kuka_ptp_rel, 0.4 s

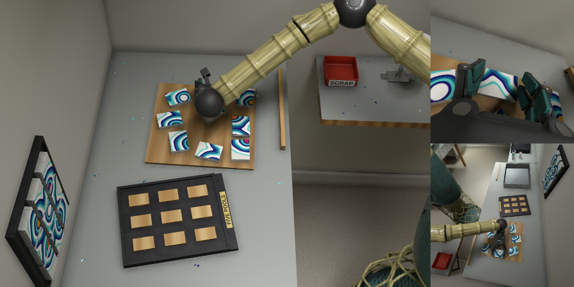R joints 107 18 51 82 68 94 130, 917 -215 44, 31 -75 -58, -92 -38 0, 74. Torso joints 546. Base. Camera 375 908 1384, 26 -55 -80, -90 -44 1

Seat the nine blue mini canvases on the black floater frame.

PTP_REL {A1 0.80, A2 0.11, A3 0.24, A4 0.22, A5 0.40, A6 0.39, A7 -0.51}
GRIP(65.9)
